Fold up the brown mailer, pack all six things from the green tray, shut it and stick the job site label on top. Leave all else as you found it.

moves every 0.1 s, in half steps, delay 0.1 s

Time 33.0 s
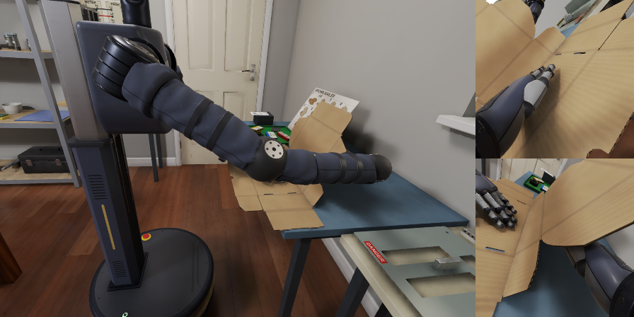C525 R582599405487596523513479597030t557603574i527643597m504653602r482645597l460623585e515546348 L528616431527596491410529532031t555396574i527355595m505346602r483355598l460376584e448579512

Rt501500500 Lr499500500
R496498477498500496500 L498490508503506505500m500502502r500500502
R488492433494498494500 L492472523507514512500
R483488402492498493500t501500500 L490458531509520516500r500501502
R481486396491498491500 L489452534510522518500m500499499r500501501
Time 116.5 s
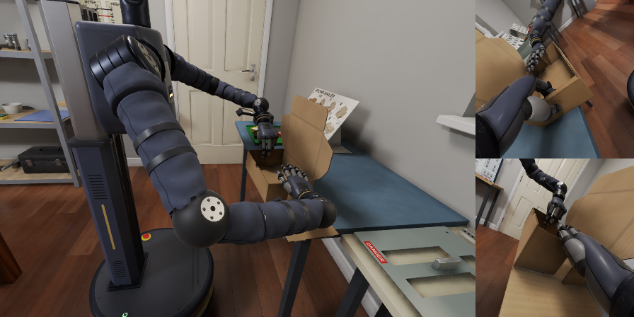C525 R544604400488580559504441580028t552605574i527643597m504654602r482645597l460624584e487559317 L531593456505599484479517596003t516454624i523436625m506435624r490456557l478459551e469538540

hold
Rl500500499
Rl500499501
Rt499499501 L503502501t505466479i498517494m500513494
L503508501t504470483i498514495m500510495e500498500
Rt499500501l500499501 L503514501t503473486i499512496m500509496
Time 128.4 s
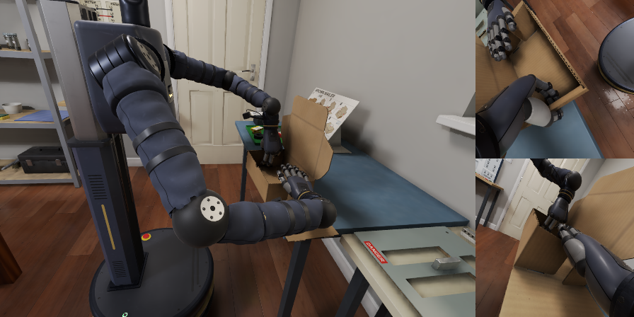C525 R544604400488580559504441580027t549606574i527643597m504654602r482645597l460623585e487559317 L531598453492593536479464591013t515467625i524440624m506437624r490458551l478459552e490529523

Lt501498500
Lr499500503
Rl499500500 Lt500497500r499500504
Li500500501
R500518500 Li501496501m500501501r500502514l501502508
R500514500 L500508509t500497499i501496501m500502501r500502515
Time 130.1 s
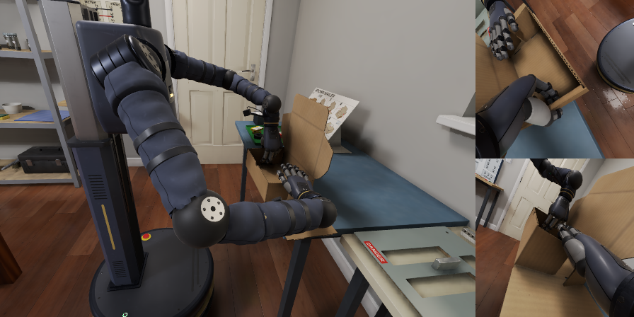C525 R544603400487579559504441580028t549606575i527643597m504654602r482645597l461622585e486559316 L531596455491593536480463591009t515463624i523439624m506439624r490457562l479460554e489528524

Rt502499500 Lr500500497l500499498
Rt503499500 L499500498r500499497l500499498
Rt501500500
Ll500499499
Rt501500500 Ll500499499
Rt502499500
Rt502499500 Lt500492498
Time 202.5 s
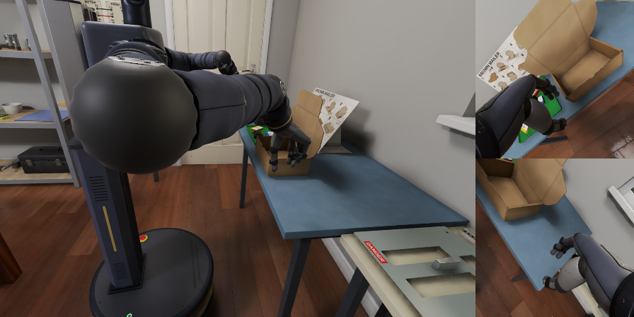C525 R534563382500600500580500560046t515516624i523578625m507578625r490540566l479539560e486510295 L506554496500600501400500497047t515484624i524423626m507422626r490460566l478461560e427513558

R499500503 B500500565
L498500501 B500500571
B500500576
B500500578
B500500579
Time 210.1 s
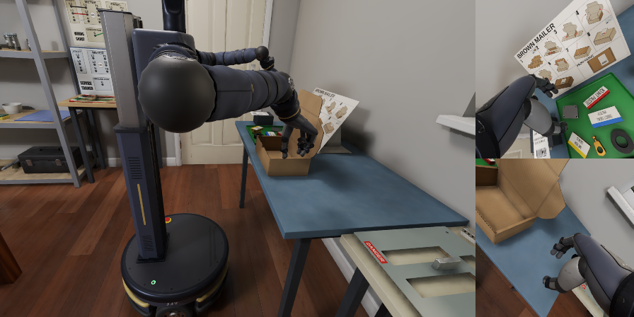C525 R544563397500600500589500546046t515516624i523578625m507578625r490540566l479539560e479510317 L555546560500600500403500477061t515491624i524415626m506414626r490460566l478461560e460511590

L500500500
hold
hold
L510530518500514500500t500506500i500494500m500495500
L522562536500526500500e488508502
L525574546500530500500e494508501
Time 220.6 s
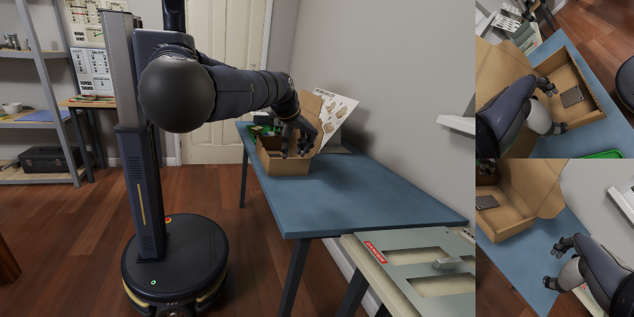C525 R544563397500600500589500546046t515516624i523578625m507578625r490540566l479539560e479510317 L546578493500600500475500597063t515492624i524415625m506414625r490460566l478461560e491527573

L488500603500480500500e425478546
L489500604500480500500e426472541
L487500605501480502500e427478533
L487500605501478502500
L489500604500478500500
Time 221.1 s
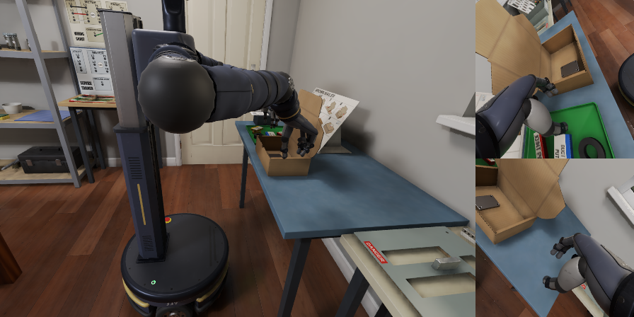C525 R544563397500600500589500546046t515516624i523578625m507578625r490540566l479539560e479510317 L543578525500600500455500589063t515492624i524415625m506414625r490460566l478461560e466521587

L489500604502480499500
L489500604502480499500
L488500603500480500500
L489500604500480500500
L487500605501480502500
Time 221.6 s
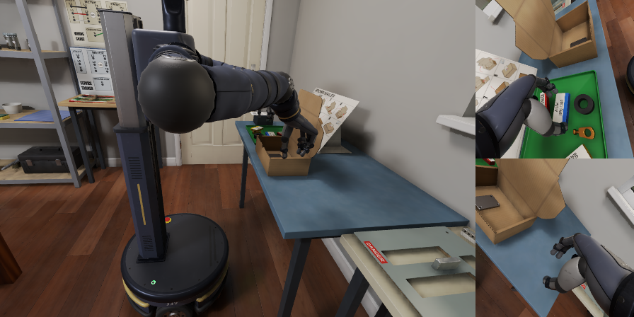C525 R544563397500600500589500546046t515516624i523578625m507578625r490540566l479539560e479510317 L540578554500600500438500579063t515492624i524415625m506414625r490460566l478461560e451516590

L489500604501480502500
L488500603500480500500
L492500580502484499500
L495500537502492499500
L499500507
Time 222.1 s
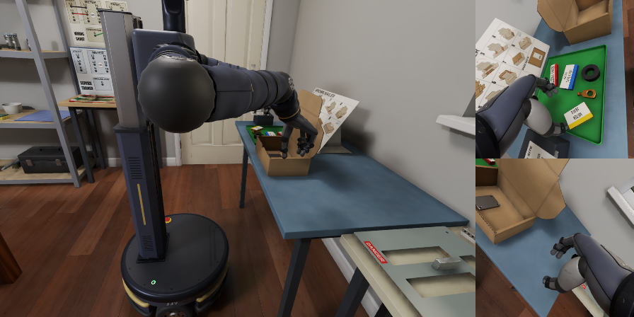C525 R544563397500600500589500546046t515516624i523578625m507578625r490540566l479539560e479510317 L537578576500600500427500569063t515492624i524415625m506414625r490460566l478461560e445514591

hold
hold
hold
L496534497500498500500
L495570496
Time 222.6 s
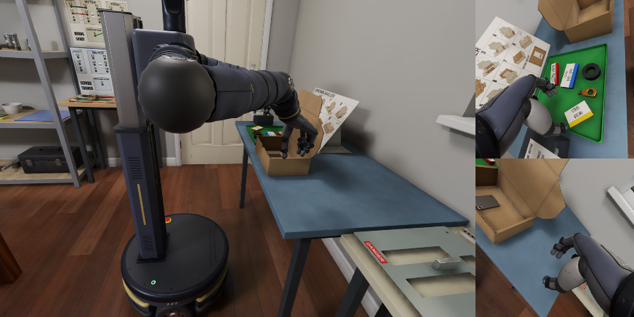C525 R544563397500600500589500546046t515516624i523578625m507578625r490540566l479539560e479510317 L537578576501600500427500569063t515492624i524415625m506414625r490460566l478461560e445514591

L496580497499498503500
L497574499
L496556497500498500500e511508499
L497540499
L500532500
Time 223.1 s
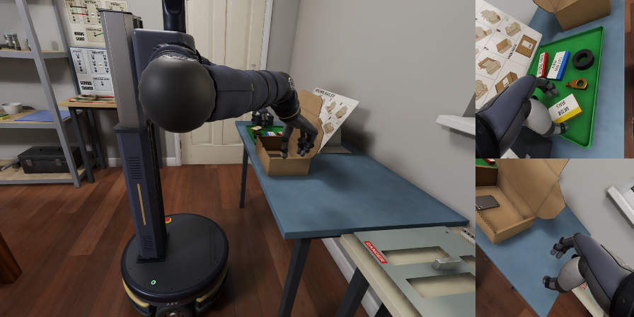C525 R544563397500600500589500546046t515516624i523578625m507578625r490540566l479539560e479510317 L536598575499600500426500567063t515492624i524415625m506414625r490460566l478461560e449518590

L500532500
L500518500
L500506500
hold
Lm500501500
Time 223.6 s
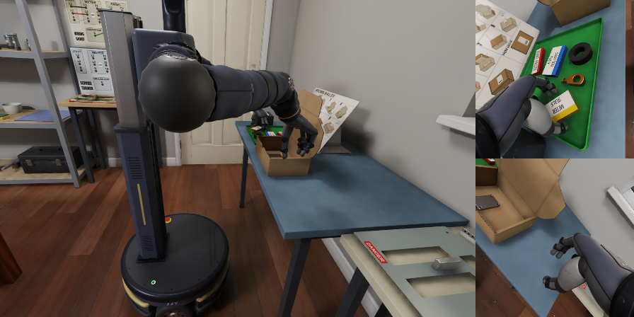C525 R544563397500600500589500546046t515516624i523578625m507578625r490540566l479539560e479510317 L536602575499600500426500567063t515492624i524415625m506414625r490460566l478461560e450520590

Lt500496500i500505500m500504500
Lt500495500m500505500
Li500505500m500505500
Lt500496500i500505500m500505500
Lt500496500i500505500m500505500
Lt500496500i500505500m500505500
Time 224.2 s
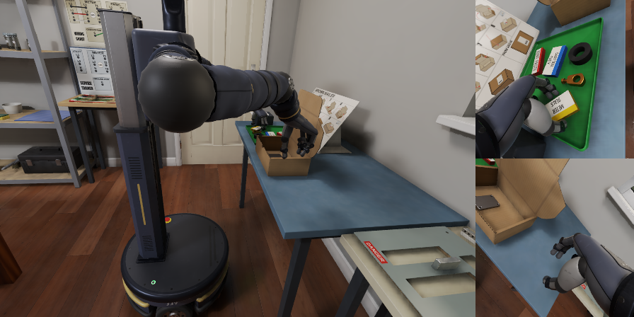C525 R544563397500600500589500546046t515516624i523578625m507578625r490540566l479539560e479510317 L536602575499600500426500567051t515487624i524422625m506421625r490460566l478461560e450520590

Lt500496500i500505500m500505500
Lt500496500i500505500m500505500
Lt500496500i500505500m500504500
Lt500501500i500499500m500501500
Lt501493499i499503499m500502499r500500499l500500499
Lt501486498i499506499m500505499r500500497l501500497
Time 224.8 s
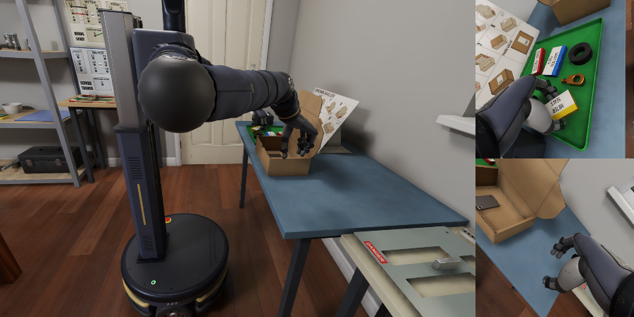C525 R544563397500600500589500546046t515516624i523578625m507578625r490540566l479539560e479510317 L536602575499600500426500567043t515485625i524426626m506426625r490460566l478461560e450520590

Lt502481497i499509499m500507498
Lr500500497
Lt501482497i499510498m500509498r500500497l501500497
hold
Lr500500497
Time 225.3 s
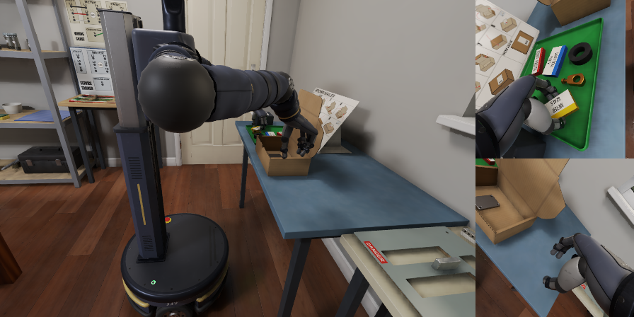C525 R544563397500600500589500546046t515516624i523578625m507578625r490540566l479539560e479510317 L536602575499600500426500567040t515482624i524428625m507427625r490460561l479461555e450520590

L500496500r500500497l500500498
L500476500
L500450500
L501422497r500499498l500499498
L501408490500498500500
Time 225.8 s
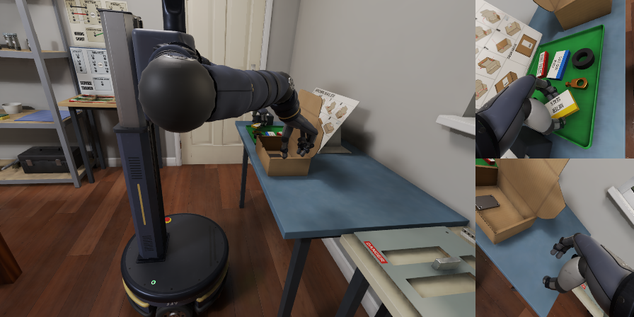C525 R544563397500600500589500546046t515516624i523578625m507578625r490540566l479539560e479510317 L536595575499600500426500567040t515482624i524428625m507427625r490460559l479461553e448518590

L506416465500492500500
L508436436500488500500r499499499l500499499
L514464414500484500500
L517486402500480500500
L518498396500478500500r500498499l500499500
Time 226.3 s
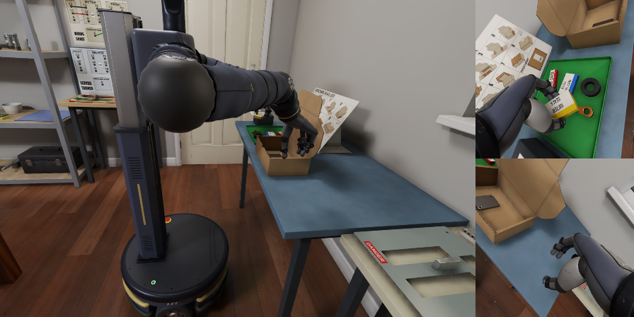C525 R544563397500600500589500546046t515516624i523578625m507578625r490540566l479539560e479510317 L539578560500600501419499559040t515482624i524428625m507427625r490459557l478459551e444513591

L516500397497478499500
L516500397497478499500e545516495
L516500397500478500500e560516492
L516500397500478500500e568522487
L517500399500478500500e577536478
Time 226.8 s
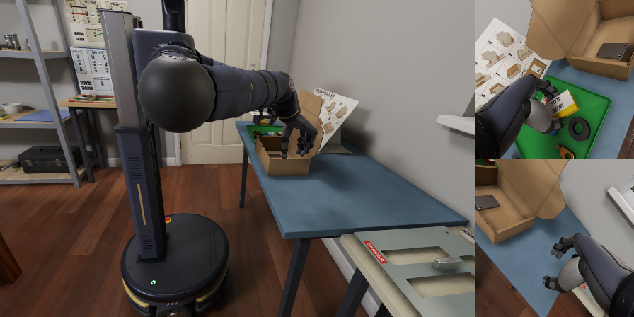C525 R544563397500600500589500546046t515516624i523578625m507578625r490540566l479539560e479510317 L543578531500600500409500541040t515482624i524428625m507427625r490457556l478458551e456517590

L517500399500478500500e583538472
L516500397500480500500
L519498398499480498500
L516500397500478500500
L516500397500478500500
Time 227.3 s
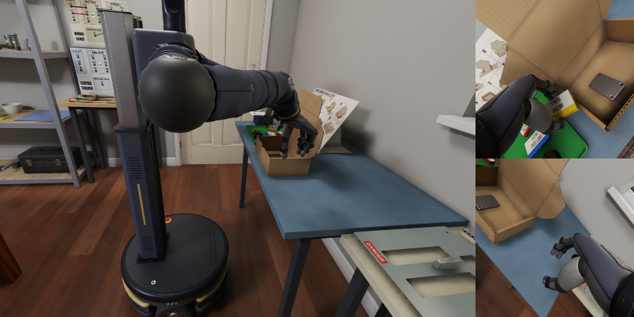C525 R544563397500600500589500546046t515516624i523578625m507578625r490540566l479539560e479510317 L548578503500600500403500523040t515482624i524428625m507427625r490457556l478458551e479528581

L517500399500478500500e594532418
L517500399500480500500e589526409
L516500397502480499500e583524402
L516500397502480499500e573524393
L517502399500480500500e564516389
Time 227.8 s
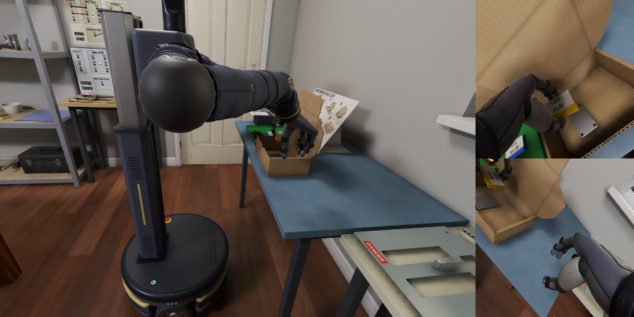C525 R544563397500600500589500546046t515516624i523578625m507578625r490540566l479539560e479510317 L552578475500600500400500503040t515482624i524428625m507427625r490457556l478458551e504537557

L517508402500480500500
L514518410499482498500
L507546443499488498500
L503572480
L500584500e485532497
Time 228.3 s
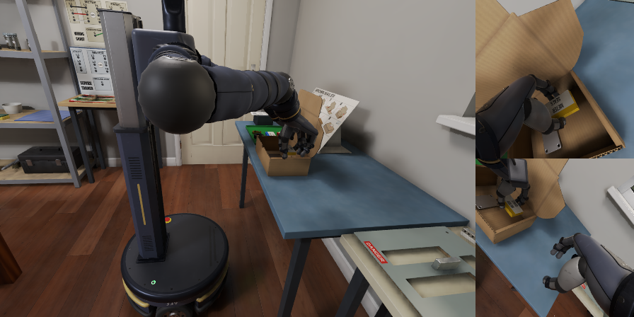C525 R544563396500600500589500546046t515516624i523578625m507578625r490540566l479539560e479510317 L556585454500600500401500487040t515482624i524428625m507427625r490457556l478458551e515543531

L500580504500500500500e486528499
L501562502e487524498
L499542498e490516499
L498520501
hold
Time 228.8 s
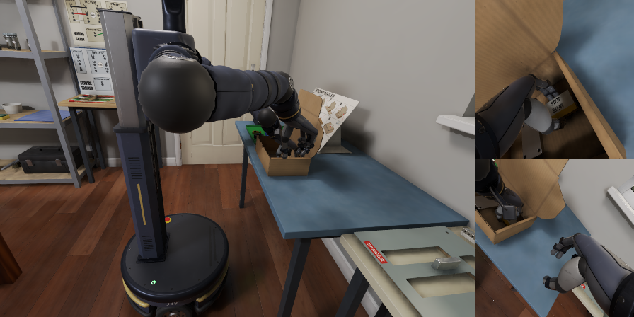C525 R544563397500600500589500546046t515516624i523578625m507578625r490540566l479539560e479510317 L556602454500600501401500487040t515482624i524428625m507427625r490457556l478458551e512550530

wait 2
Lt502486498i500507499m499507498
Lt501495500i500502500m500502500
L500500500t500501500i500499500m500499500
Lt500502500i500498500m500498500
Lt500503500i500497500m500497500
Lt500504500i500496500m500496500
Lt500508500i500491500m500491500r500502504l501502502
